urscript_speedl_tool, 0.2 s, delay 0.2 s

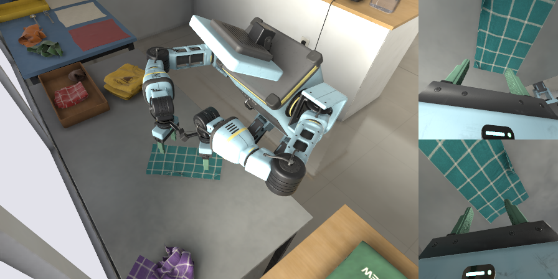R -168 870 718, -2 100 -1, -49 -2 -87, 70. L -6 865 645, 1 100 -1, 12 1 99, 80. Base. Camera 954, 0 76 65, 100 0 0

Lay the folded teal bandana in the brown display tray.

speedl(in_tool([-0.005, -0.044, -0.007, -0.01, 0.00, 0.53]), a=5) # right
rq_move(102) # right
speedl(in_tool([0.020, -0.033, -0.013, 0.01, 0.00, 0.64]), a=5) # left
rq_move(102) # left
set_base([0.000, 0.000, 0.00])
